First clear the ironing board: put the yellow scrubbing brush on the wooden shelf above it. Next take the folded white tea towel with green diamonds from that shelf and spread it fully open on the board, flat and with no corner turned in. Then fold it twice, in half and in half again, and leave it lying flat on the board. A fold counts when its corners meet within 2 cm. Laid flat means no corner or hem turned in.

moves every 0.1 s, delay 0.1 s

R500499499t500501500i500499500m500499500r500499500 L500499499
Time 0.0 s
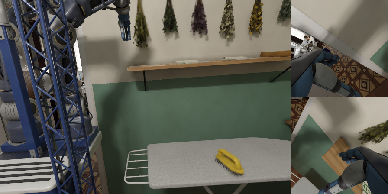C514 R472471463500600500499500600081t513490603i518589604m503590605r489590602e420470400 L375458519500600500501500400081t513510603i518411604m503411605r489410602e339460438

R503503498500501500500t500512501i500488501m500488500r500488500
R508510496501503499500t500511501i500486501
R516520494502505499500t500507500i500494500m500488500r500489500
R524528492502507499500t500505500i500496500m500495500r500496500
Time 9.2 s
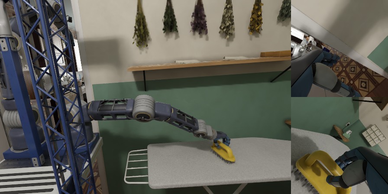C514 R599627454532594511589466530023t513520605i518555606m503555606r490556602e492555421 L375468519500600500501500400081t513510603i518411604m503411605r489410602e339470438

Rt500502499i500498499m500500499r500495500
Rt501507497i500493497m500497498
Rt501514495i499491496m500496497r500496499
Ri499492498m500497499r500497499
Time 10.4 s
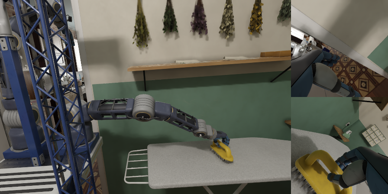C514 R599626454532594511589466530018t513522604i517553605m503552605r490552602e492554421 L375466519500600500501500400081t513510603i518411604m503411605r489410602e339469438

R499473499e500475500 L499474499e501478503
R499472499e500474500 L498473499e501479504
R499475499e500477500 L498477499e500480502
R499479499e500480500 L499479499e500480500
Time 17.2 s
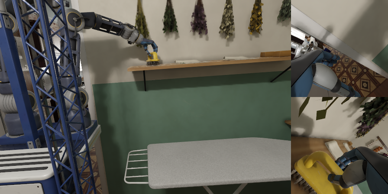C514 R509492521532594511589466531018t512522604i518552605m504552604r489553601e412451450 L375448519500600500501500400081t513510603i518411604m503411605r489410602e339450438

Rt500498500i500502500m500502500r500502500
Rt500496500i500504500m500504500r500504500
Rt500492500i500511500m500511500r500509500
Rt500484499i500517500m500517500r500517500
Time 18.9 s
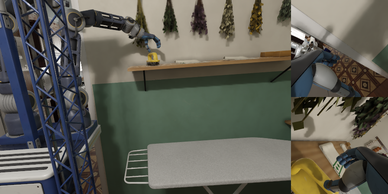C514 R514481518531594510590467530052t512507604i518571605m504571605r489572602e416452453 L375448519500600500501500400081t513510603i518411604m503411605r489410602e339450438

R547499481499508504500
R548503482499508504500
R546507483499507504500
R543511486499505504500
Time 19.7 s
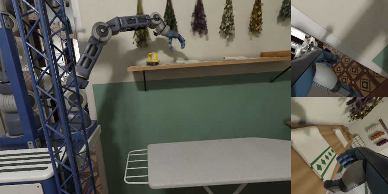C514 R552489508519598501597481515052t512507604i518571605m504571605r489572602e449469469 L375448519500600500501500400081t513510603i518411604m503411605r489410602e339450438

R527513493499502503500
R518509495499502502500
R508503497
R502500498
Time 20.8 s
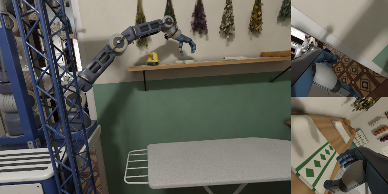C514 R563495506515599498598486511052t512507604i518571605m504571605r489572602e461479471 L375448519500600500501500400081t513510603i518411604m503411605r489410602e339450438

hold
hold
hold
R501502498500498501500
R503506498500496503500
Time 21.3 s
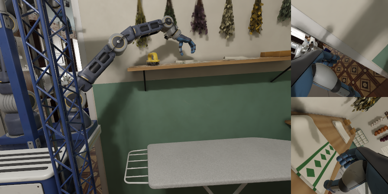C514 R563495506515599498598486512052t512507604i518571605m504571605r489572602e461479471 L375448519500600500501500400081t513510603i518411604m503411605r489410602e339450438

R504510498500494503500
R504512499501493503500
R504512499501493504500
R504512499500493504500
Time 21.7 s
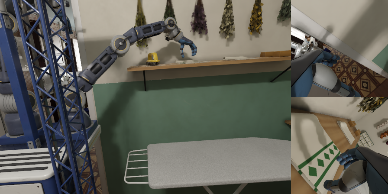C514 R565499506511599499598490519052t512507604i518571605m504571605r489572602e464481469 L375448519500600500501500400081t513510603i518411604m503411605r489410602e339450438

R505513498500496504500
R504512498500499504500
R502507498499500503500
R500501499
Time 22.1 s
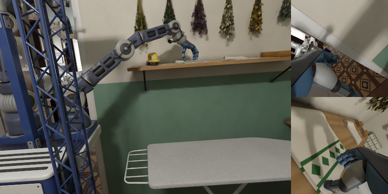C514 R567505506504600500597496526052t512507604i518571605m504571605r489572602e470488469 L375448519500600500501500400081t513510603i518411604m503411605r489410602e339450438

hold
hold
R499499498
R499501498
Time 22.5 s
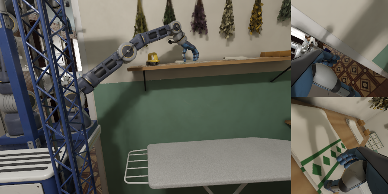C514 R567506506503600499597497526052t512507604i518571605m504571605r489572602e472490469 L375448519500600500501500400081t513510603i518411604m503411605r489410602e339450438

R499502499
R499502499
R499503498
R499503498
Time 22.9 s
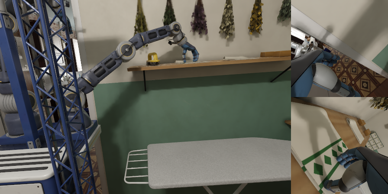C514 R567507506503600499597497526052t512507604i518571605m504571605r489572602e470489469 L375448519500600500501500400081t513510603i518411604m503411605r489410602e339450438

R499503498
hold
Rt500499501m499500501
R501503499
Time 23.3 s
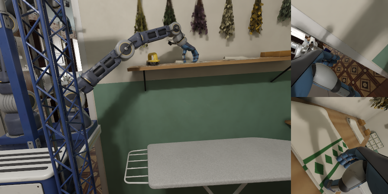C514 R567507506503600499597497526051t512508604i518571605m504572605r489572602e469487469 L375448519500600500501500400081t513510603i518411604m503411605r489410602e339450438

hold
Rt501498500
R500503498t501504500i500494500m500495500r500495500
hold
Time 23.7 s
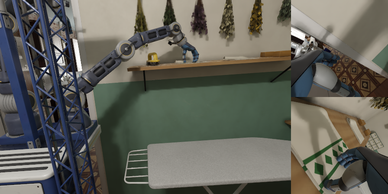C514 R567507506503600499597497526051t512508605i518571605m503571606r489572602e470488469 L375448519500600500501500400081t513510603i518411604m503411605r489410602e339450438

Rt500505500m500495500r500495500
R500504499i500495500m500494500r500495500
Rt500505500i500495500r500495500
Ri500495500m500494499r500495500
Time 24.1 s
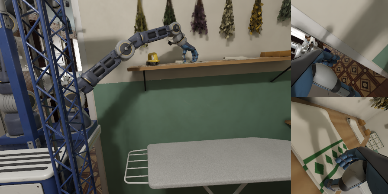C514 R567507506503600499597497526043t512509604i518564605m503566606r489565602e469487469 L375448519500600500501500400081t513510603i518411604m503411605r489410602e339450438

Rt501505500i500496500m500494499r500495500
Rt501500500i500496500m500494500r500495500
Ri500496500m500495500r500495500
Ri500496500m500495500r500495500
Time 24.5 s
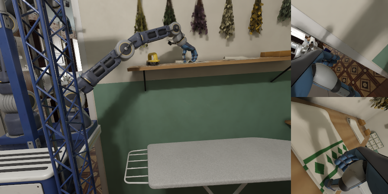C514 R567507506503600499597497526037t512509604i518558605m503560605r489559602e469487469 L375448519500600500501500400081t513510603i518411604m503411605r489410602e339450438

Ri500496500m500494500r500495500
Ri500495500r500495500
R501504499i500495500m500494500r500495500
Ri500495500m500494500r500495500
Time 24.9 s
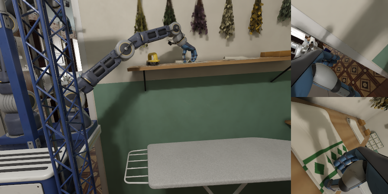C514 R567507506503600499597497526033t512509604i518553605m503556606r489552602e469487469 L375448519500600500501500400081t513510603i518411604m503411605r489410602e339450438

Ri500495500m500494499r500495500
Ri500495500m500494499r500495500
R500505498i500495500m500494499r500495500
Ri500495500m500495500r500495500
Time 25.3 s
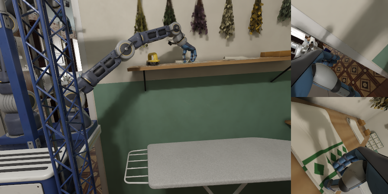C514 R567507506503600499597497526028t512508604i518547605m503551605r489546602e470487469 L375448519500600500501500400081t513510603i518411604m503411605r489410602e339450438

Ri500494499m500495500r500495500
R501504499i500494499m501495500r500495500
Ri500495499m501494500r500496500
Ri500496499m500494500
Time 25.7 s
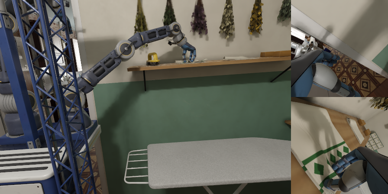C514 R567507506503600499597497526023t513508604i518541605m503546606r489540602e469487469 L375448519500600500501500400081t513510603i518411604m503411605r489410602e339450438

Rt500502500m500494500
Rt500515499i499495498m500497498
Rt502531494i498488494m501494496
Rt504543486i497482489m501490494
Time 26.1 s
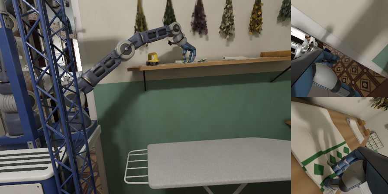C514 R567507506503600499597497526014t512512604i517536603m503541605r489539602e470488469 L375448519500600500501500400081t513510603i518411604m503411605r489410602e339450438

Rt505540483i497483489m501489495
Rt505536483m501491496
Rm501491496
Rt505536482
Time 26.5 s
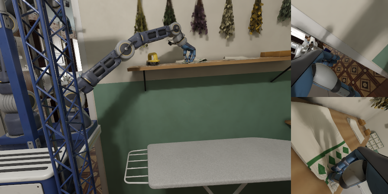C514 R567508506503600499597497526000t512524603i517534603m504534603r489539602e469487469 L375448519500600500501500400081t513510603i518411604m503411605r489410602e339450438

Rt506537481
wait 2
R497494495501501498500
R493489490502501496500
R488482485503502493500
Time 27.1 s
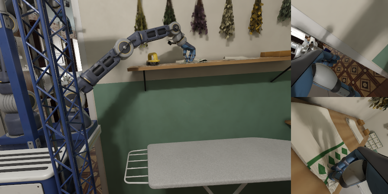C514 R566506504506600500597494525000t512525603i517535603m504535604r489539602e465482467 L375448519500600500501500400081t513510603i518411604m503411605r489410602e339450438

R486476482503502492500
R486474478502502493500
R487476474502503495500
R487475468501504497500
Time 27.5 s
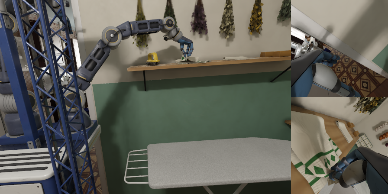C514 R561497497515599503596484522000t512526603i517535603m504535604r489539602e455471463 L375448519500600500501500400081t513510603i518411604m503411605r489410602e339450438

R486474463500504499500
R486474460500504500500
R487475458500505500500
R487476457500505500500
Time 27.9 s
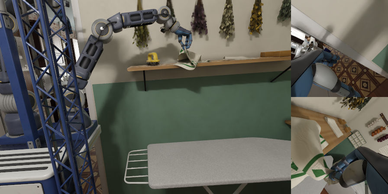C514 R555485479517598503597482514000t512526603i517535603m504535604r489539602e445462455 L375448519500600500501500400081t513510603i518411604m503411605r489410602e339450438

R485478456500504501500
R483481456500504501500
R482484456500504502500
R481487455500503502500
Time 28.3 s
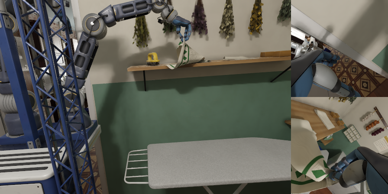C514 R550477463516599502598483509000t512526603i517535603m504535604r489539602e440459449 L375448519500600500501500400081t513510603i518411604m503411605r489410602e339450438

R480491454500503503500
R479492455500503503500
R479494456500503503500
R476495459500503504500
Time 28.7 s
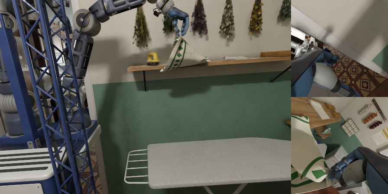C514 R541474443512599501599487504000t512526603i517535603m504535604r489539602e434456443 L375448519500600500501500400081t513510603i518411604m503411605r489410602e339450438

R472497464500503504500
R468500476500502504500
R467503488500501504500
R467505498500500505500
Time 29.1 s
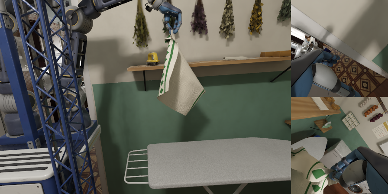C514 R529473430507600501600493501000t512526603i517536603m504535604r489539602e425453439 L375448519500600500501500400081t513510603i518411604m503411605r489410602e339450438

R467506504500500505500
R473506506500500504500
R480504504
R489502502500500501500
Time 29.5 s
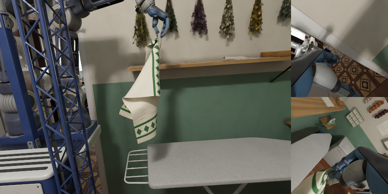C514 R516476432501600500600499501000t512526603i517536603m504535604r489539602e413451437 L375448519500600500501500400081t513510603i518411604m503411605r489410602e339450438

R496500500500500501500
hold
hold
hold
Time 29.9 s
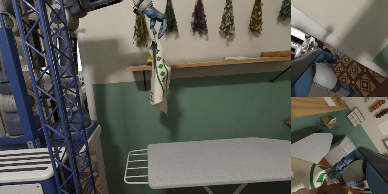C514 R514477432500600500600500501000t512526603i517536603m504535604r489539602e411450437 L375448519500600500501500400081t513510603i518411604m503411605r489410602e339450438

hold
R501500498
hold
hold
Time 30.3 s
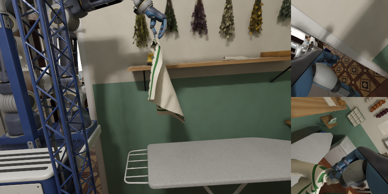C514 R515477432500600500600500501000t512526603i517536603m504535604r489539602e411451437 L375448519500600500501500400081t513510603i518411604m503411605r489410602e339450438

hold
hold
hold
hold
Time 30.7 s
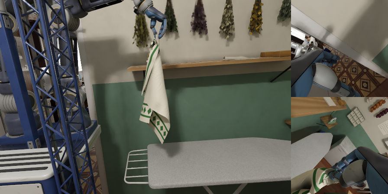C514 R515477432500600500600500501000t512526603i517536603m504535604r489539602e411451437 L375448519500600500501500400081t513510603i518411604m503411605r489410602e339450438

hold
hold
hold
hold
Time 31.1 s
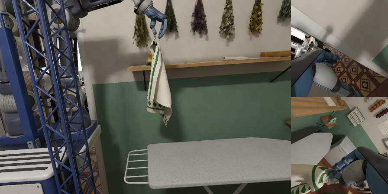C514 R515477432500600500600500501000t512526603i517536603m504535604r489539602e411451437 L375448519500600500501500400081t513510603i518411604m503411605r489410602e339450438

hold
hold
hold
hold
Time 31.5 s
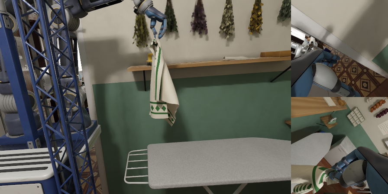C514 R515477432500600500600500501000t512526603i517536603m504535604r489539602e411451437 L375448519500600500501500400081t513510603i518411604m503411605r489410602e339450438

hold
hold
hold
hold
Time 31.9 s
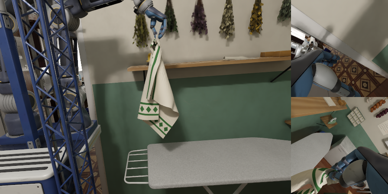C514 R515477432500600500600500501000t512526603i517536603m504535604r489539602e411451437 L375448519500600500501500400081t513510603i518411604m503411605r489410602e339450438

hold
hold
hold
hold
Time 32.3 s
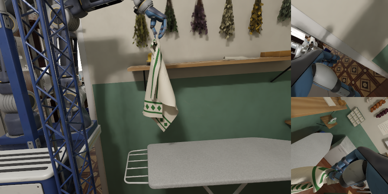C514 R515477432500600500600500501000t512526603i517536603m504535604r489539602e411451437 L375448519500600500501500400081t513510603i518411604m503411605r489410602e339450438

hold
hold
hold
hold
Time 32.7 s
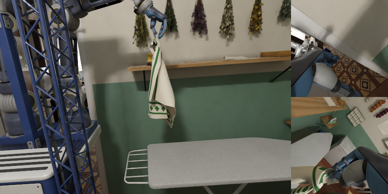C514 R515477432500600500600500501000t512526603i517536603m504535604r489539602e411451437 L375448519500600500501500400081t513510603i518411604m503411605r489410602e339450438

hold
hold
hold
hold
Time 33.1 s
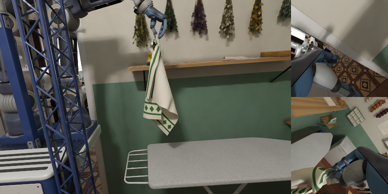C514 R515477432500600500600500501000t512526603i517536603m504535604r489539602e411451437 L375448519500600500501500400081t513510603i518411604m503411605r489410602e339450438

hold
hold
hold
hold
